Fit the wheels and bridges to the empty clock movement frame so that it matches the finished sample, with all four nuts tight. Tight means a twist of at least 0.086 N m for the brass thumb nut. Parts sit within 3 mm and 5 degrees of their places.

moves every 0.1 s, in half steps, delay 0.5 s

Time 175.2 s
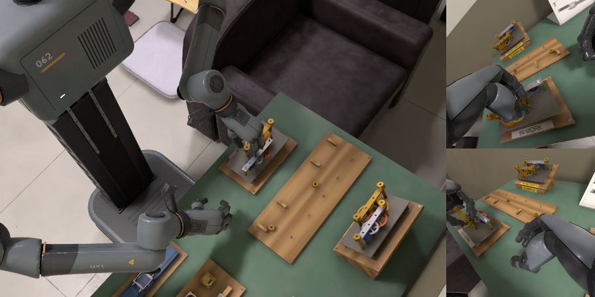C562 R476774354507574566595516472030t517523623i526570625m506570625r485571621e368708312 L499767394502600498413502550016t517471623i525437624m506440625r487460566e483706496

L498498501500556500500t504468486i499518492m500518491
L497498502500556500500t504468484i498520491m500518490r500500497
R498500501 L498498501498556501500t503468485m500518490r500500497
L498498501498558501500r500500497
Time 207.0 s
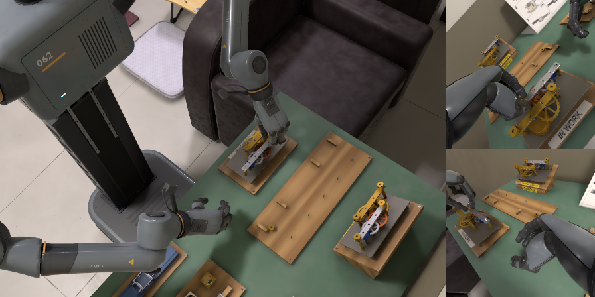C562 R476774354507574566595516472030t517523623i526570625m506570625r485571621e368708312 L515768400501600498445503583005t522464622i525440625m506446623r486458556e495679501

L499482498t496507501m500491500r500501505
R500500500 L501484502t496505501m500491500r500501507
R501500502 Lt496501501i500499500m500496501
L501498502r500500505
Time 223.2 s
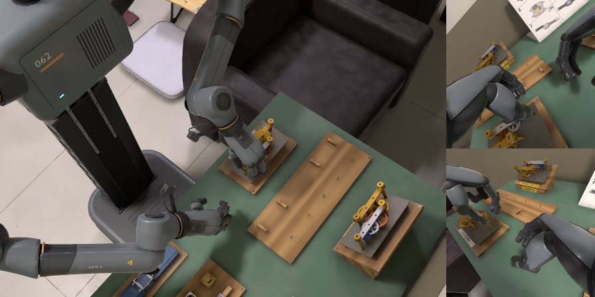C562 R476773354507574566595516472030t517523623i526570625m506570625r485571621e367708312 L500766377501600498427502568031t520479624i525432625m506431625r487460566e497702483

L503500498t503498501
L515500494t504498500
L526500485t504497500
L520502470
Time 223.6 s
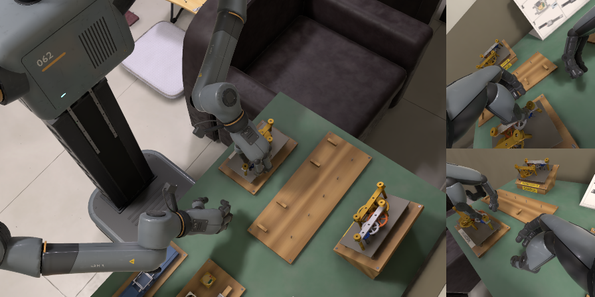C562 R477774354507574566595516472030t517523623i526570625m506570625r485571621e368708312 L503766379501600498427502568028t514476623i525432625m506431625r487460566e497700484

L502502460
L479502468
L462502487t499500500
L464500509t499501500
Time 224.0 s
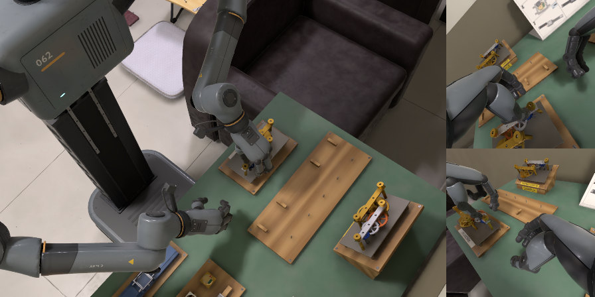C562 R476773354507574566595516472030t517523623i526570625m506570625r485571621e368708312 L504766378501600498427502568029t515477624i525432625m506431625r487460566e497700484

L478498529e497492523
L493498532t499501500
R501500502 L507500528t498503500
L519500521t496502500
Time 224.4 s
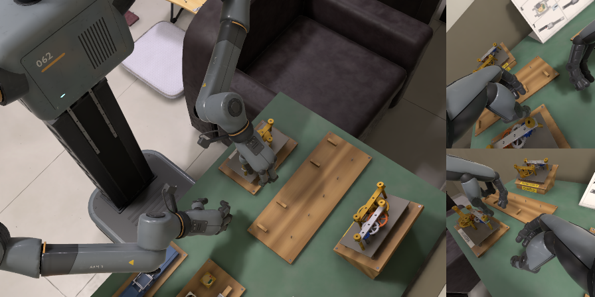C562 R476774354507574566595516472030t517523623i526570625m506570625r485571621e368708312 L505766371501600498427502568026t518474624i525432625m506431625r487460566e498703478

L526500517t495500500
L535500505t495497500
L538500489t497495499
L524500470t499494499
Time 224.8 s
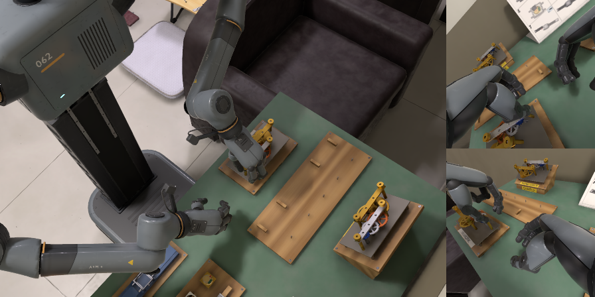C562 R476774354507574566595516472030t517523623i526570625m506570625r485571621e368708312 L499766375501600498427503568025t520473624i525432625m506431625r487460566e497703481

R498500497 L501502458t501497500
L478502466t502500500
L462500487
L464498509e494502506
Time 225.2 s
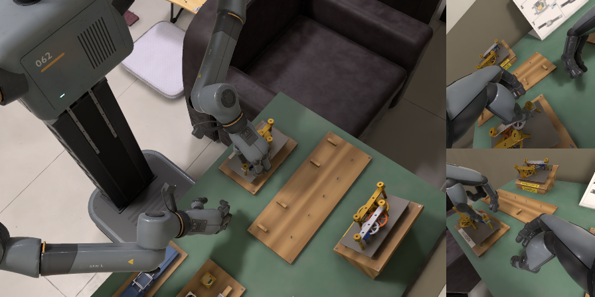C562 R476773354507574566595516472030t517523623i526570625m506570625r485571621e368708312 L503766378501600498427502568031t515479624i525432625m506431625r487460566e497700484

L478498526e496490521
L493500532t500501500
L505502529
R501500502 L517500525t496504501
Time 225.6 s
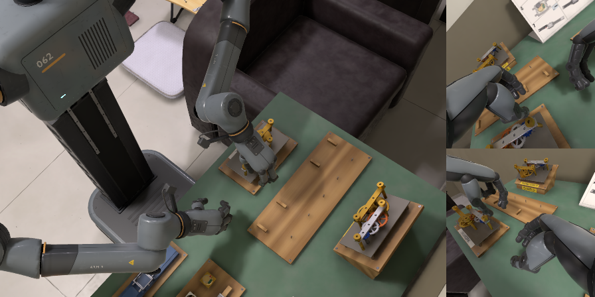C562 R476774354507574566595516472030t517523623i526570625m506570625r485571621e368708312 L505767371501600498427502568026t515474624i525432625m506431625r487460566e498704478

L528500521
R504500502 L537500508t494498500
L538502489
L524502470t499495499
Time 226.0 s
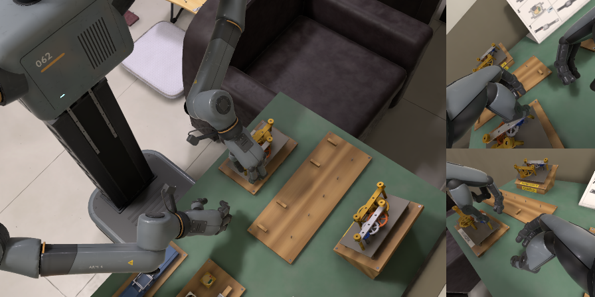C562 R476774354507574566595516472030t517523623i526570625m506570625r485571621e367708312 L499766375501600498427503568024t520472623i525432625m506431625r487460566e497703481

R498500497 L503502457t501498500
L478500466t502499500
L462500487t502500500
L465500511e496504505
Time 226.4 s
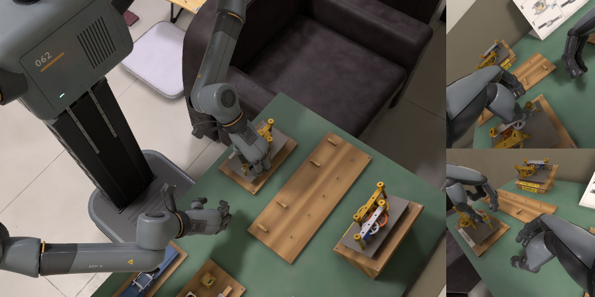C562 R476773354507574566595516472030t517523623i526570625m506570625r485571621e368708312 L503766379501600498427502568031t516479624i525432625m506431625r487460566e497700484

L478500526
L492500530
L505500529
R501500502 L518498527t496504500
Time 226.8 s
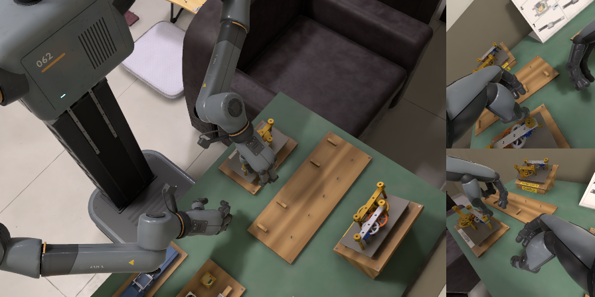C562 R476774354507574566595516472030t517523623i526570625m506570625r485571621e368708312 L505767371501600498427502568027t515475624i525432625m506431625r487460566e498703478

L528498521
L536500507t495497499
L538502489t497495499
L521502469t499495499
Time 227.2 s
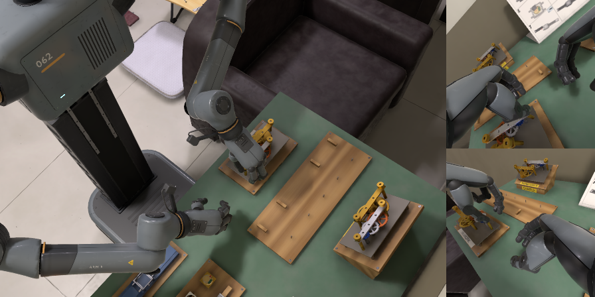C562 R476774354507574566595516472030t517523623i526570625m506570625r485571621e367708312 L499766375501600498427503568024t520472624i525432625m506431625r487460566e497703480

L501502458t501498500
L478502466
L462500487t502500501
L465498511e496502505
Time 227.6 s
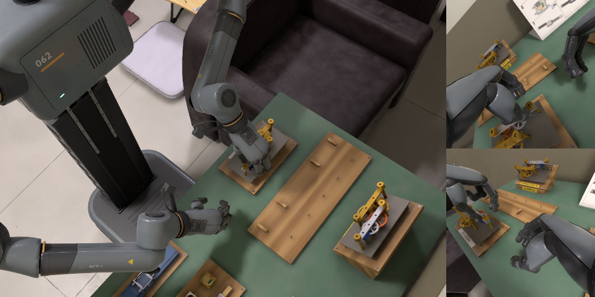C562 R476773354507574566595516472030t517523623i526570625m506570625r485571621e368708312 L503766379501600498427502568031t515479624i525432625m506431625r487460566e497700484

L478498526
L492500530t500502500
L505500529t498504500
L518500527t497505500
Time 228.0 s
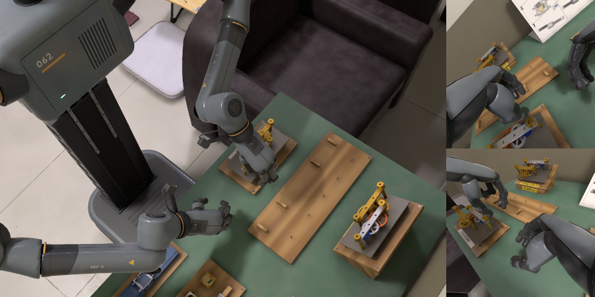C562 R476774354507574566595516472030t517523623i526570625m506570625r485571621e368708312 L505767371501600498427502568027t515475623i525432625m506431625r487460566e498703478

L528500521t495503500
L536502507t494498499
L538502489t496495499
L524502470t499495499
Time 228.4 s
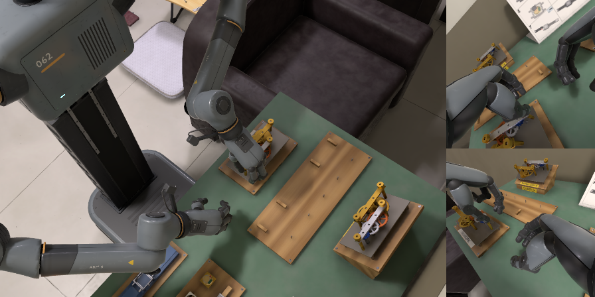C562 R476774354507574566595516472030t517523623i526570625m506570625r485571621e368708312 L499766375501600498427503568024t519472624i525432625m506431625r487460566e497703480

R498500497 L501502458t501497500
L476500467t502499500
L462500487
L465500511e494504506
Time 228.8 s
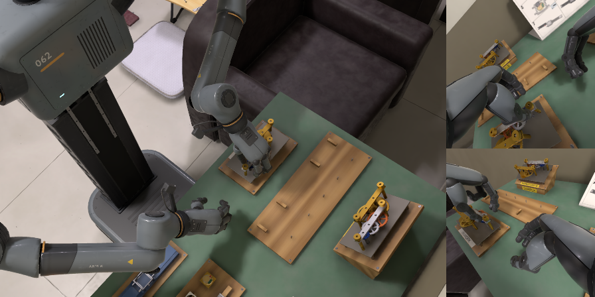C562 R476773354507574566595516472030t517523623i526570625m506570625r485571621e368708312 L503766378501600498427502568032t516480624i525432625m506431625r487460566e498700484

L478500526
L492500530
L505500529t498504501
R502500503 L518498527
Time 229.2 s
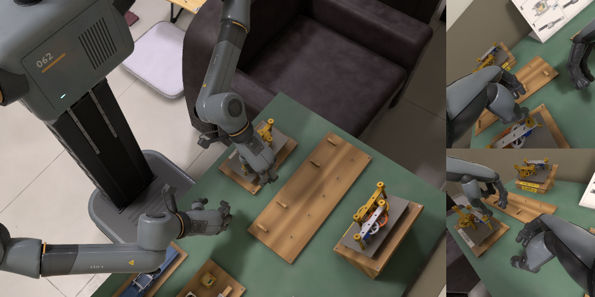C562 R476774354507574566595516472030t517523623i526570625m506570625r485571621e368708312 L505767371501600498427502568027t515475623i525432625m506431625r487460566e498703478

R502500503 L526500522t495502501
L521500513t495498500
Lt496496499
L503500498t499496499
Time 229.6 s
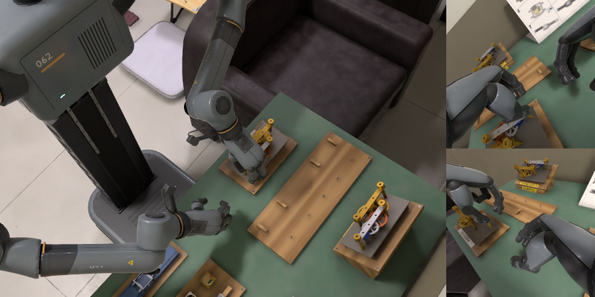C562 R476774354507574566595516472030t517523623i526570625m506570625r485571621e367708312 L499766375501600498427503568024t520472623i525432625m506431625r487460566e497703480

R498500497 L500500496t500497499
hold
L502498499t502497500
L515500494t503497500
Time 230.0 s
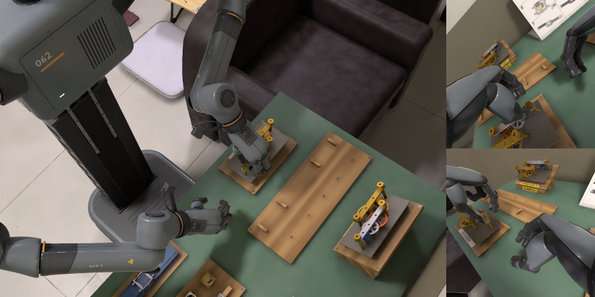C562 R476773354507574566595516472030t517523623i526570625m506570625r485571621e368708312 L502766379501600498427502568031t516479624i525432625m506431625r487460566e497700484

R500500500 L527502487t503497500
L520502470t503497500
L502502460
L479502468t501501500
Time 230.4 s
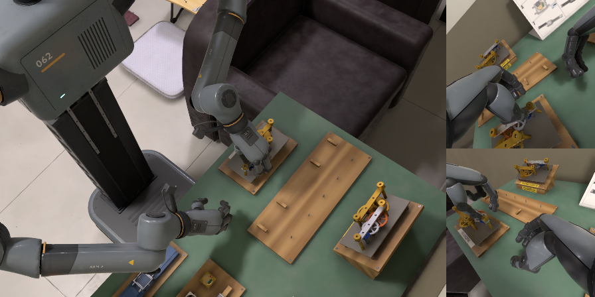C562 R476774354507574566595516472030t517523623i526570625m506570625r485571621e368708312 L503766379501600498427502568028t514476624i525432625m506431625r487460566e497700484

L462502487e496514486
L464500509t500502500e496502505
L478498529
R501500502 L493498532
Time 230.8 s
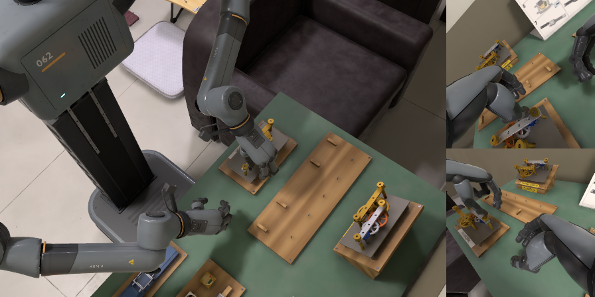C562 R476774354507574566595516472030t517523623i526570625m506570625r485571621e368708312 L506766375501600498427502568026t516474624i525432625m506431625r487460566e498701481

L507498528t498502500
L519498524t496502500
L524500518t495500500
L520502511
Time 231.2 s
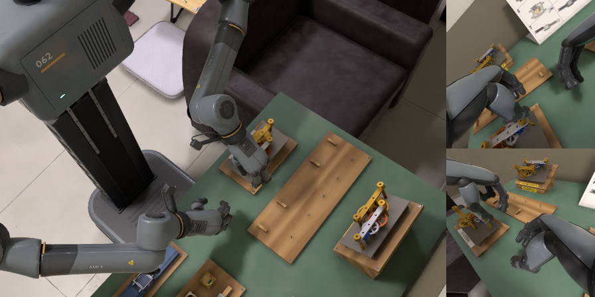C562 R476774354507574566595516472030t517523623i526570625m506570625r485571621e368708312 L501767372501600498427502568027t517475624i525432625m506431625r487460566e498704478

Lt497495499
L503500498t499495499
L500498496
R497498499 L499498498t501497500
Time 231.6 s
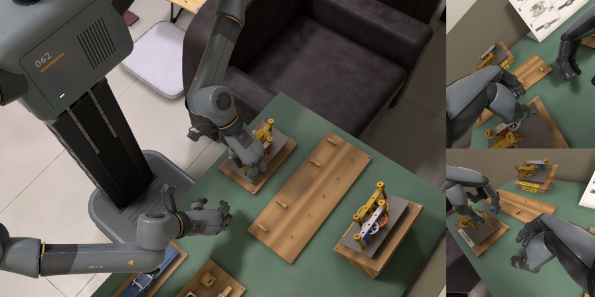C562 R476774354507574566595516472030t517523623i526570625m506570625r485571621e368708312 L500766377501600498427502568031t520479624i525432625m506431625r487460566e497701483

L501500509t502497500
L502502515t503497500
L493500511
L480500505500498500500t501497500i500503500m500503500
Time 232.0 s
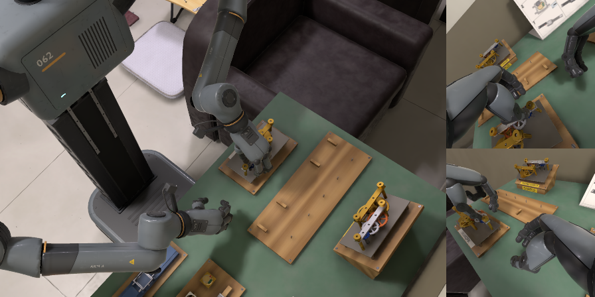C562 R477774354507574566595516472030t517523623i526570625m506570625r485571621e368708312 L503766379501600498427502568028t514476623i525432625m506431625r487460566e497700484

L474502495500488500500t501496499i500503499m500503499
L475504489500478500500t502488497i499508498m500507498r500500498
L485506490500474500500t501498499i500502499m500502499r500500501
L495506496500474500500t501492498i500505499m500504499r500500499e491528477
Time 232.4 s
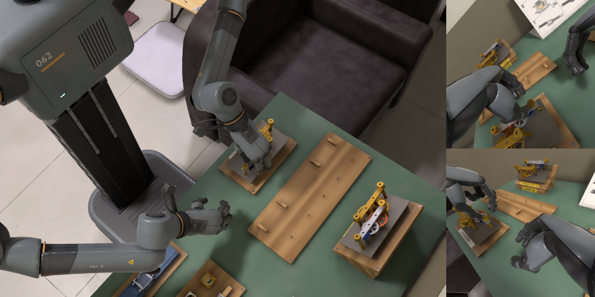C562 R476773354507574566595516472030t517523623i526570625m506570625r485571621e368708312 L503766380501600498427502568026t515474623i525432625m506431625r487460566e497699486

L501504497500482500500t502483494i499508498m500507497r500500497
L502502499500492500500t503471487i499514495m500513494r500500497
L503500501500496500500t504470486i499513495m500513494r500500497
L505500501502496499500t504471486i499513495m500513494r500500497
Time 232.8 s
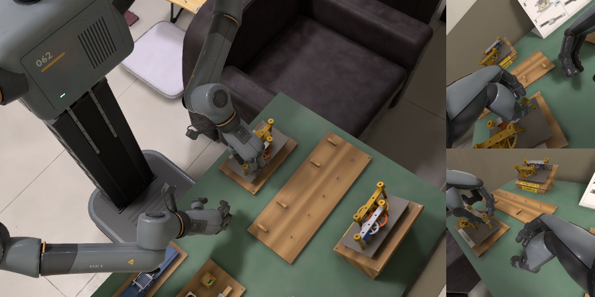C562 R476773354507574566595516472030t517523623i526570625m506570625r485571621e368708312 L498767380501600498421502561017t517469623i525436624m506435624r487460566e495704484

L506500499t504471486i499514495m500514494
L505500501500502500500r500500497
L505500501500522500500r500499497
L505500501500544500500
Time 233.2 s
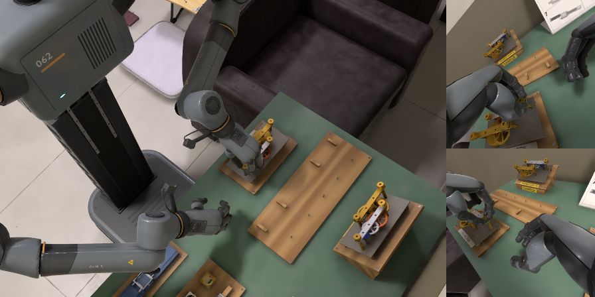C562 R476773354507574566595516472030t517523623i526570625m506570625r485571621e368708312 L497767379501600498414502550007t517464621i525442623m506439622r487460563e493708481

L505500501500554500500
R503502501 L505500501500556500500t504470485r500499498
R502502499 L504500500500556500500e525440520
L504500500499558498500
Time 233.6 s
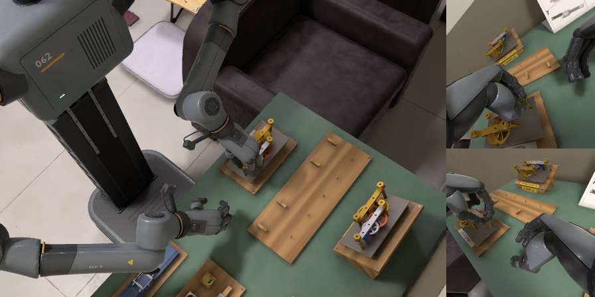C562 R476773354507574566595516472030t517523623i526570625m506570625r485571621e367708312 L497767379501600498413502549006t517463621i524442623m506440623r487460560e493708480

L504500500500558500500
L504500500500558500500
L504500500498558501500
L505500497498554501500
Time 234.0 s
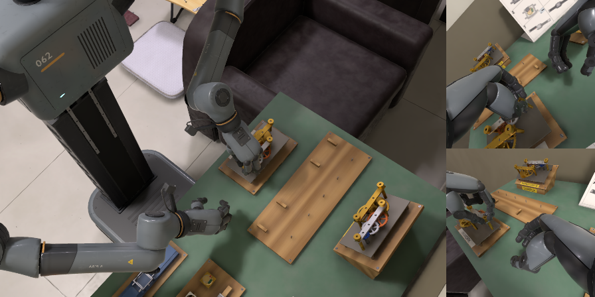C562 R476773354507574566595516472030t517523623i526570625m506570625r485571621e368708312 L497767379501600498436502577006t517463622i524442623m506440623r487458558e497699486

L505500497500532500500
L505500497500512500500
hold
hold
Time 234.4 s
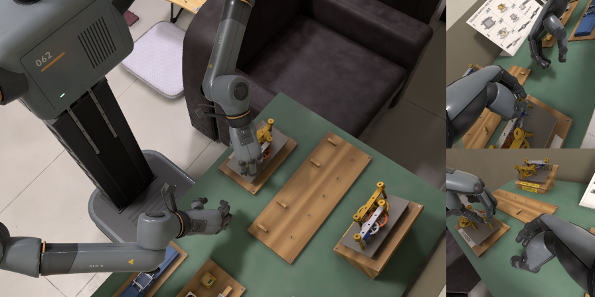C562 R476774354507574566595516472030t517523623i526570625m506570625r485571621e368708312 L497767380500600497473502596006t517463622i524443623m506440623r486458556e502687487

L502500496500482500500t502477490i499510496m500510496
L502500496500460500500t501492498i500503499m500503499
L502500496499442498500t500501500i500499500m500499500e471556514
L502498496499432498500m500499500
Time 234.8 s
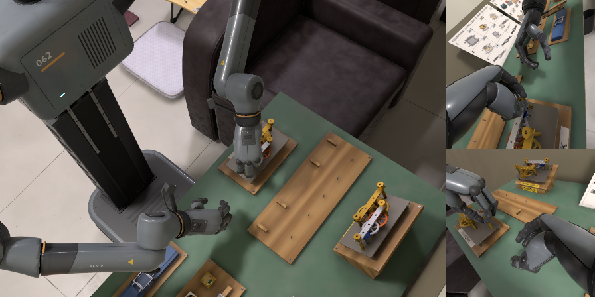C562 R476774354507574566595516472030t517523623i526570625m506570625r485571621e368708312 L497767380499600497497503600006t518463622i524442623m506441623r486458556e506680485

L502498496499426498500t500501500i500498500m500498500
R501500502 L502500499500424500500i500498500
L502500499500424500500t501499499e469574471
L502500499501430497500t499502501i500499501m500500501r500502510
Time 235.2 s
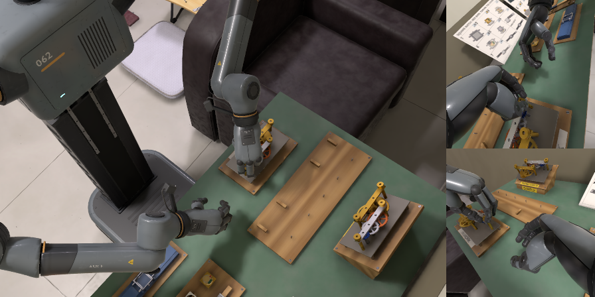C562 R476774354507574566595516472030t517523623i526570625m506570625r485571621e368708312 L497767380499600497483503599007t518464622i524442623m506440623r486458556e504684486

L500502500501454497500i500501501m500502501
Lt499503501i500502501
L500500500502494499500i500504500m500504500r500500503
Li500505500m500504500
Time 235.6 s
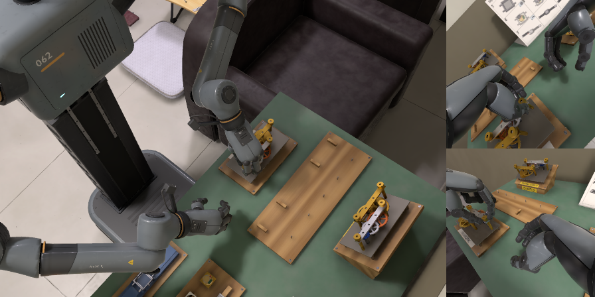C562 R476774354507574566595516472030t517523623i526570625m506570625r485571621e368708312 L498767379500600498436502577013t517468623i525440623m506438623r486458556e497698486

R500500500 L500500500500498500500i500501500m500504500
L498502501500502500500t501486496i499506497m500505497r500500499
L498502501500520500500t503472490i499513494m500510494r500500497
L498500504500542500500t505464483i499518492m500516491
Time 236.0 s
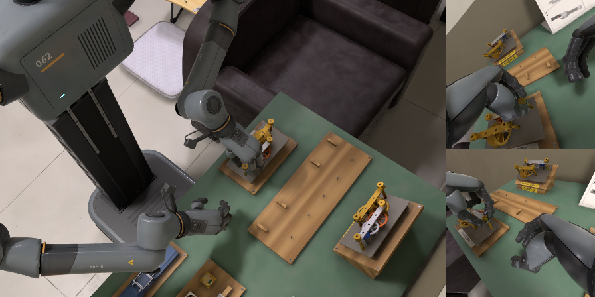C562 R476774354507574566595516472030t517523623i526570625m506570625r485571621e368708312 L498767379502600498414502551014t517470624i525440625m506439624r487460566e493708481

L499498503500554500500t505467484m500516491r500500497e527442531
L502498503500556500500i499518492m500517491r500500497
L504498502498558501500t504469485r500500497
L503498501498558501500r500500497
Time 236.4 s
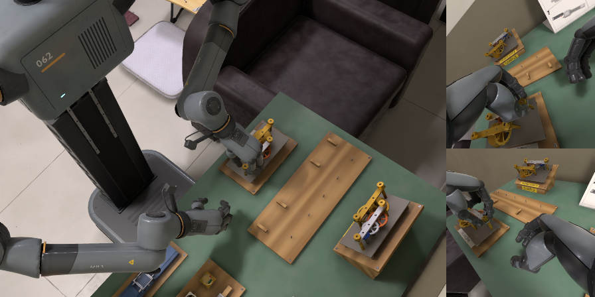C562 R476774354507574566595516472030t517523623i526570625m506570625r485571621e368708312 L498767379502600499413502549011t517469623i524442625m506442625r487460566e493709480

L503498501500558500500
L502498499500556500500m500515492r500499497
L502498499500556500500
L503498501500552500500
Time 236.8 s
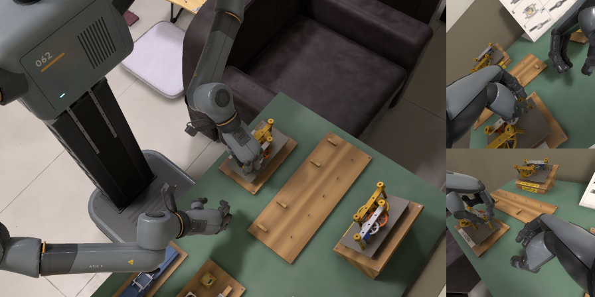C562 R476774354507574566595516472030t517523623i526570625m506570625r485571621e368708312 L497768379501600498436502576006t518464622i524443624m506442624r487460563e497699486

R499500498 L503498501498534501500t502469485r500499499
hold
L502498499500502500500
hold
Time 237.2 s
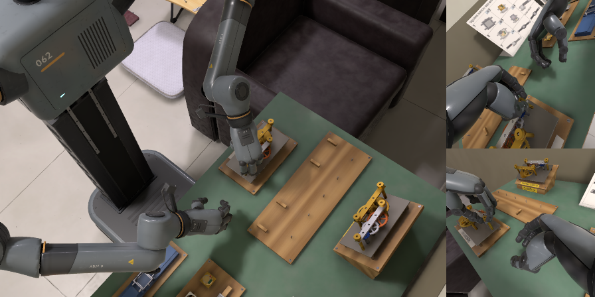C562 R476774354507574566595516472030t517523623i526570625m506570625r485571621e368708312 L497767380500600497473503596006t518465622i524443624m506443623r487460559e502687487

hold
L500498500500482500500t500476490i499514494m500511494r500499499
L499498498500460500500t500491497i500505498m500504498r500499500e481536516
L499498498500442500500t500501500i500499500m500499500r500501500
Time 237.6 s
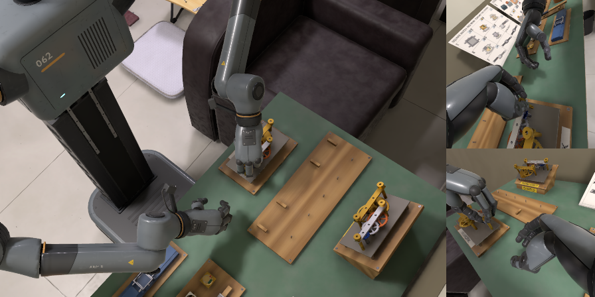C562 R476774354507574566595516472030t517523623i526570625m506570625r485571621e368708312 L498767380499600496497504600005t519465622i524443624m506443623r487458557e506680485

L500496500500432500500t501501500i500498500m500499500r500501501
L502498499500426500500t501501500i500498500m500499500
L499500498501424497500t501501500i500498500m500499500
R501500502 L500502500501426497500t501502500i500497500m500497500e468574470
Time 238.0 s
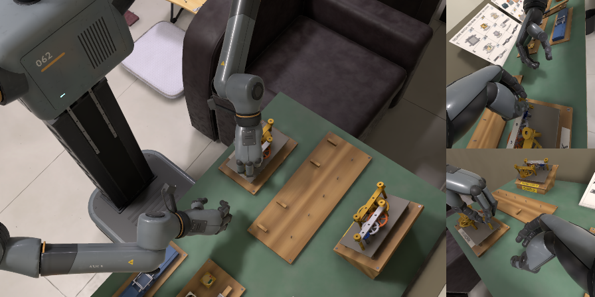C562 R476774354507574566595516472030t517523623i526570625m506570625r485571621e368708312 L498767380499600497492503600006t519465622i524443624m506443623r487458557e505682486

L500502500502430499500t499501501i500498501m500501501r500502509
R499500498 L499502498502456499500t498502501m500504501
R499500498 L496502498502484499500i500499500
L497502499500496500500m500506500
